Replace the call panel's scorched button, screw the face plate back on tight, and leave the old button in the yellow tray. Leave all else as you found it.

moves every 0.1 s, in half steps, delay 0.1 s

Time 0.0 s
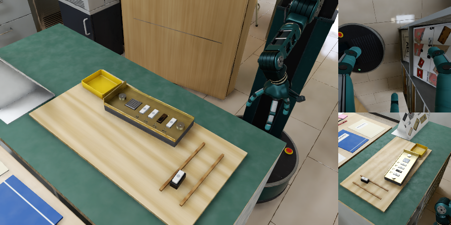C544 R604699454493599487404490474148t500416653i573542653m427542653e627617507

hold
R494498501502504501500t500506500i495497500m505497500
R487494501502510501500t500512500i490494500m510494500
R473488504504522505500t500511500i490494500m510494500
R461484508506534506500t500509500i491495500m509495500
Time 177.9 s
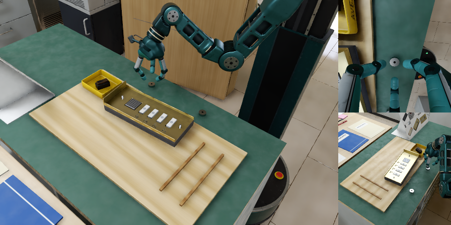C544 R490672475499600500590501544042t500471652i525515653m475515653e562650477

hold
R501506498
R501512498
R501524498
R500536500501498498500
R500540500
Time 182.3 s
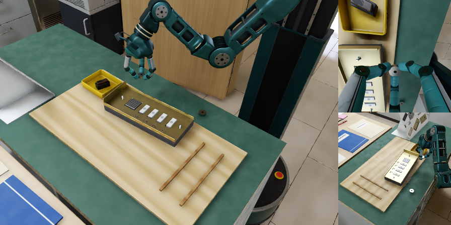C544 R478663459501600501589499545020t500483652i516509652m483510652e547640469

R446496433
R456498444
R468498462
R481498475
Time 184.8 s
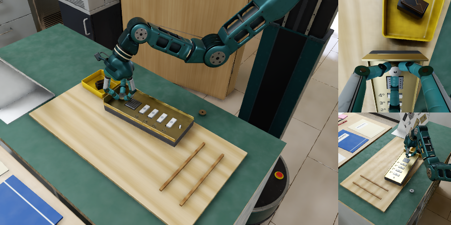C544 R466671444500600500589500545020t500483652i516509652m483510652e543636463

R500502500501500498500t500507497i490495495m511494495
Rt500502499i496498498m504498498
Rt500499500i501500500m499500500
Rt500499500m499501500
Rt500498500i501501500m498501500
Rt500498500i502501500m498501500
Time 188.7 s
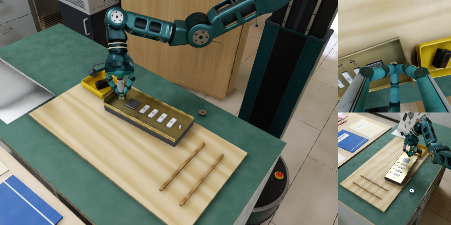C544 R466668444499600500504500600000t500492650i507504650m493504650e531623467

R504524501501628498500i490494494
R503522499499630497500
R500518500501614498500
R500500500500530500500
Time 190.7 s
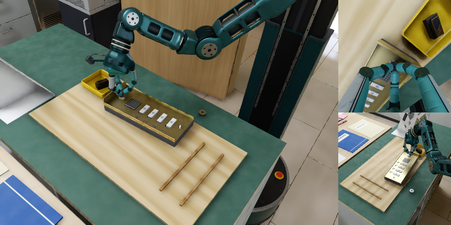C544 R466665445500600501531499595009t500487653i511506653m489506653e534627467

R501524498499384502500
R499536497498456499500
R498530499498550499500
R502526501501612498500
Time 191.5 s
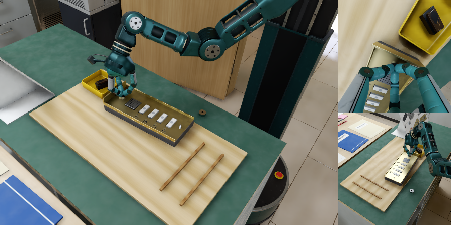C544 R466668444500600500576500565002t500491651i508505651m492505651e540634465

R500488500501456498500t500496502m497501502
R499478502501394498500t500496502i503502502
R497474501499376502500t500499501i501501501
R500496500499374502500t500501500i500500499m501500500
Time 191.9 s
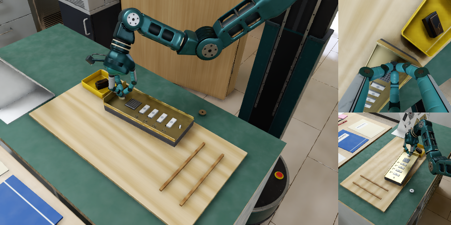C544 R466665445500600501533499594009t500487654i511506653m489506653e535628467

R500524500497380501500t500502499
R500538500498448499500t500501499
R498532499498542499500m500500499
R500528500500608500500
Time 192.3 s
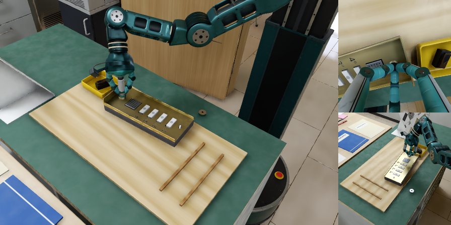C544 R466668445500600500498500600005t500490652i510506652m491505652e530622467

R501528498500628500500i500500501
R501526498501630498500m499501501
R500526500501626498500t500497502
R500510500501560498500m498501502
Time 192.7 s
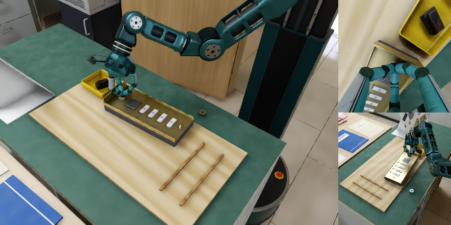C544 R466668444500600500575500566003t500491651i509505651m491505651e540634465

R500490500501464498500
R498478499501398498500t500496502i502501502
R497474501499376502500t500498501i501500501
R499494502497374501500t500501500i500500499
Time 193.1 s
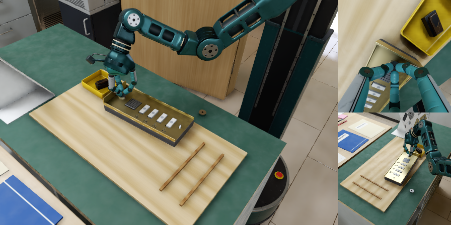C544 R466665445500600501535499594008t500487653i510506653m490506653e535628467

R500522500497378501500t500502499m501500499
R499536497497440501500i500500499
R499534497500534500500
R499526502501602498500
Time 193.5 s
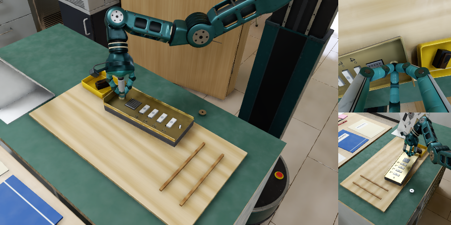C544 R466668444499600500496500600003t500491651i509505651m491505651e530622467

R502526501501626498500t500497501m499501501
R502526501501630498500t500497502i501501502m498501502
R502526501501630498500
R502512501500568500500t500496502
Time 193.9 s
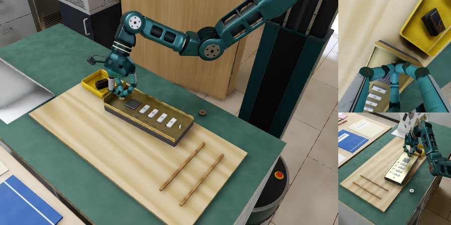C544 R466668444500600500574500567003t500491651i509505651m492505651e540633465

R502492501500472500500t500496502i502501502
R500478500501402498500t500496502m497502502
R497470501500378500500m498501501
R498476499499404502500t500501500i500500499m500500499
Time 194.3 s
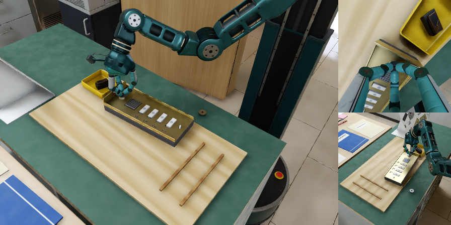C544 R466665445500600501537499593008t500487653i510506653m489506653e535628467

R501486498497450501500t500502499
hold
hold
hold
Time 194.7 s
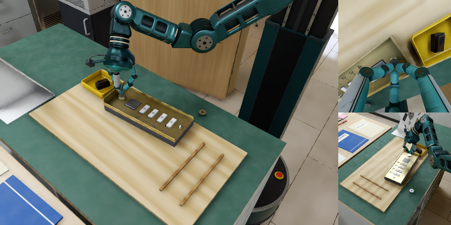C544 R466663444500600500516500599006t500489653i510506652m490506652e532625467

hold
R499522502500454500500
R498542499500418500500
R498542499499470502500
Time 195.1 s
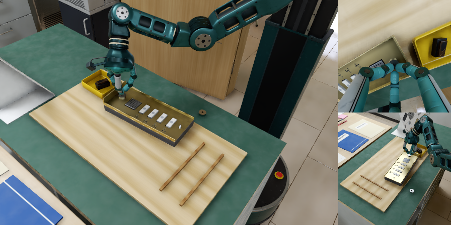C544 R466667445500600500488500599006t500489653i510506652m490506652e529620467

R499530497499558502500
R503526502500614500500m500500501
R504526501501628498500i501501501
R503526499501630496500t500497502
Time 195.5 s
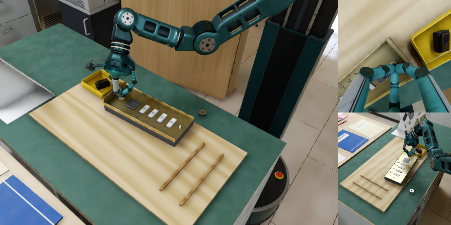C544 R466668444499600500545501589003t500491651i509505651m491505651e537630467

R503522499499618497500i502501502m498501502
R501506498501540498500t500496502
R501486498501446498500
R500476500501390498500t500496502i502501502m497502502
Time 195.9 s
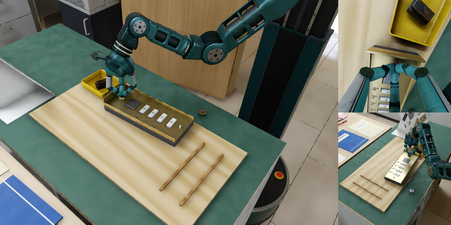C544 R466667444501600501568499573006t500488653i510506653m490506653e539633465

R497476501499376502500t500499500m499501500
R499500502497374501500t500501500i499500500
R500526500497384501500t500502499i499499499m501500499
R501534498498458499500
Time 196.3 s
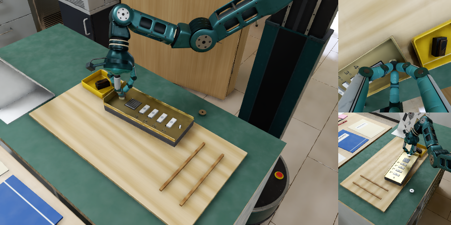C544 R466667445499600500490500599007t500488653i510506653m490506653e529621467

R499530497500550500500
R503528499500610500500
R503526499500628500500m500500501
R503526499499630497500i502501501
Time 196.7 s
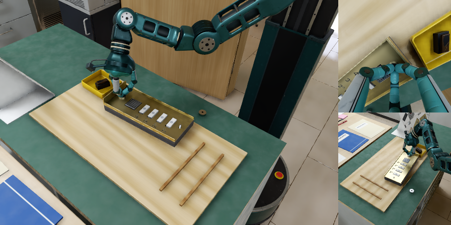C544 R466668444499600500542500591003t500490651i508505651m491505651e536630467

R501524498499624497500t500498502
R501508498500550500500t500497502i503502502m498501502
R501488498501454498500
R500476500501394498500t500496502m497502502
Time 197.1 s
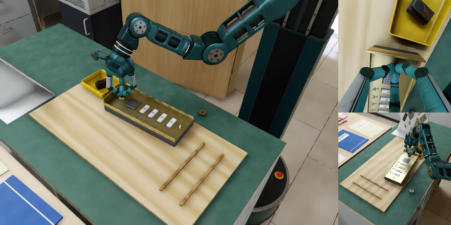C544 R467668444500600501570499572006t500489653i510506653m491505653e540633465

R497474501499376502500t500499501m499501501
R499498502497374501500t500501500i499500500m500500499
R500524500497380501500t500501499i499499499
R499536497498448499500t500501499
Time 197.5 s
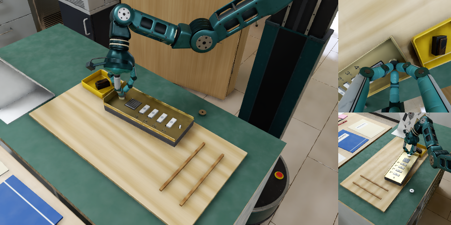C544 R466667445500600500491500600007t500488653i511506653m490506652e529621467

R499532497500542500500
R500526500500608500500
R502526501500628500500i501501501m499500501
R502526501499630497500t500497502m499501502
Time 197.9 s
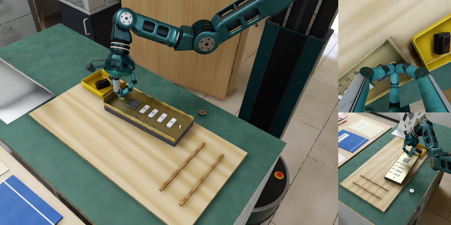C544 R466668444499600500541501591003t500491651i509505651m491505651e536629467

R502524501499626497500i502501502
R501510498501560498500
R501490498503464499500t500496502m498501502
R500478500501398498500t500496502m497502502
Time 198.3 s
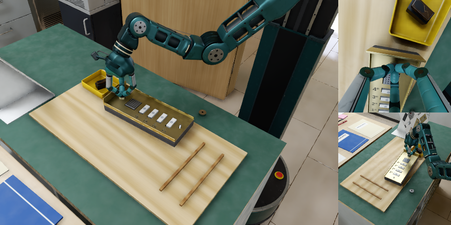C544 R467668444500600501571499570005t500489653i510506653m491505653e540633465

R496474502499376502500t500498501m499501501
R499494502497374501500t500501500m500500499
R500522500497378501500t500502499i500500499
R499536497498440499500
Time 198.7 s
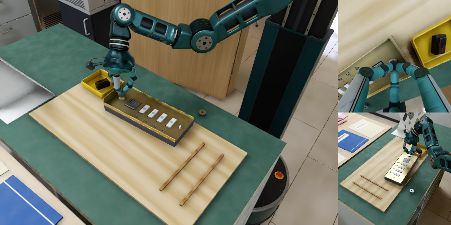C544 R466667445500600500493500600007t500488653i510506653m490506652e530621467

R499532497500534500500
R500526500500602500500
R502526501500626500500
R502526501501630498500t500497502m499501502
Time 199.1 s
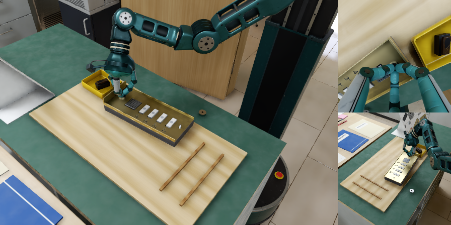C544 R466668444499600500538501592004t500491651i509505651m491505651e536629467

R502526501501630498500i501501502
R500512500500568500500
R500492500501472498500t500496502m498501502
R500478500501402498500t500496502m497502502
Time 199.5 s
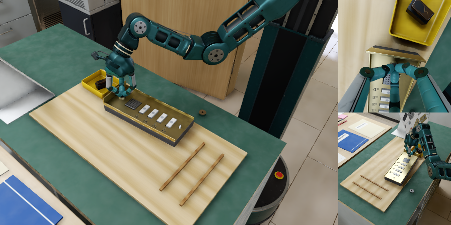C544 R466668444500600501572499569005t500489653i509505653m491505653e540633465

R497472501500378500500t500498501m498501501
R499492502499374502500t500501500m500500499
R500520500497376501500t500502499i500500499
R501536498497432501500
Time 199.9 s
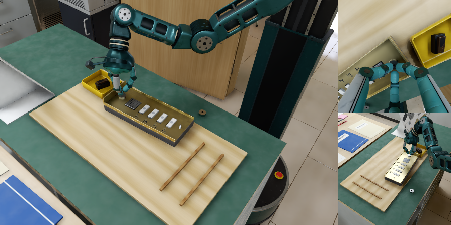C544 R466667445499600501494499600007t500488653i510506653m490506652e530622467

R499532497498526499500
R500526500501596498500
R502526501501624498500t500498501
R502526501501630498500m499501501
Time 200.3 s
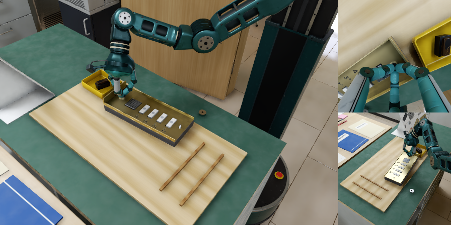C544 R466668444499600500536500593003t500491651i509505651m491505651e535629467

R502526501501632498500t500497502i501501502m499501502
R500514500500578500500
R500494500500482500500t500496502m498501502
R500478500501406498500t500496502
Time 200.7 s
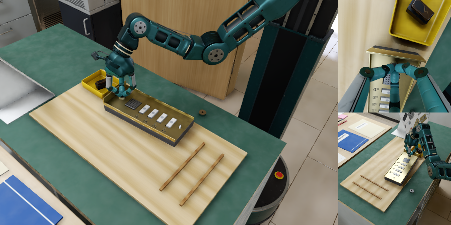C544 R466668444500600500574500567005t500489652i509505653m491505652e540634465

R497470501500378500500t500498501
R500474500499400502500t500501500
R501486498497446501500t500502499i500500499m500500499
hold
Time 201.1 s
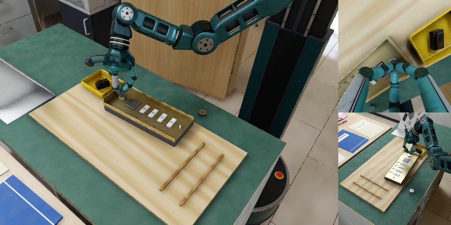C544 R466663444499600500517500598007t500488653i510506653m490506653e532625467

hold
hold
hold
R501520503502454501500
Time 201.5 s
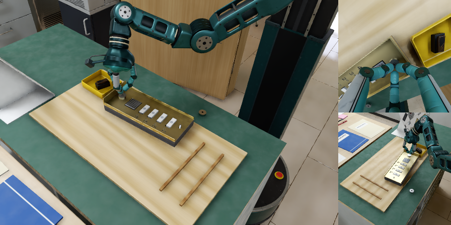C544 R466663444500600500517500599006t500489653i510506652m490506652e532625467

R502540501502416501500
R501542498500468500500
R498530499500558500500
R502526501500614500500m500500501
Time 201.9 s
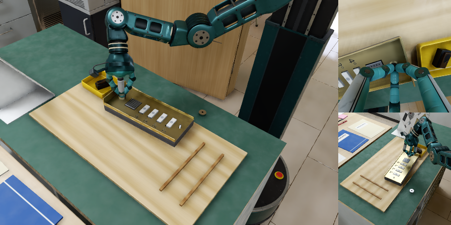C544 R466668444499600500502500600004t500491651i509505651m491505651e531623467

R502524501501628498500
R500524500499630497500t500497502i501501502
R500522500499620497500m498501502
R500504500500540500500t500496502i502501502
